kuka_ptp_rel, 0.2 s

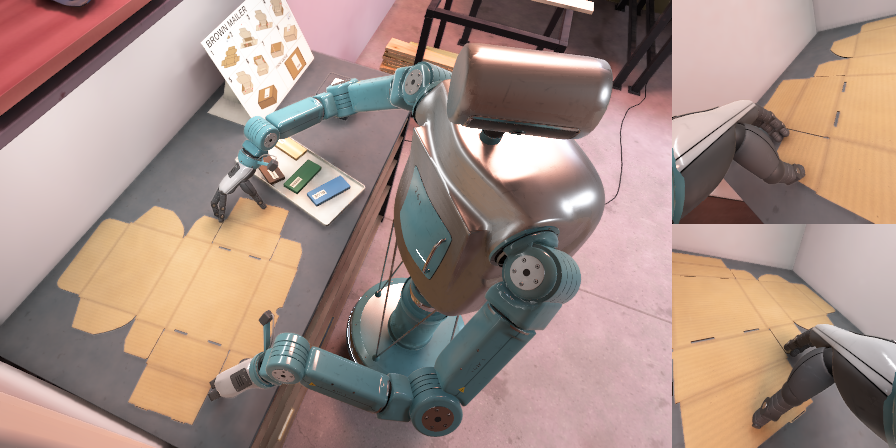R joints 35 47 -32 100 56 -60 32, 525 -245 22, -8 36 -93, 100 8 -6, 96, tips 15 -12 123, 21 106 124, 3 105 125. L joints 42 24 -32 90 24 -73 53, 599 180 20, 4 -31 -95, -96 -27 5, 51, tips 15 -15 124, 21 -80 125, 5 -81 125. Torso joints 317. Base. Camera 499 443 957, -19 -52 -83, -96 26 5

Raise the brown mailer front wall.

R: PTP_REL {A1 1.73, A2 -1.58, A3 -0.89, A4 -2.01, A5 0.90, A6 -0.43, A7 -2.32}
L: PTP_REL {A1 -3.40, A2 3.38, A3 0.91, A4 6.00, A5 2.02, A6 -0.96, A7 0.13}
L: GRIP(49.6)
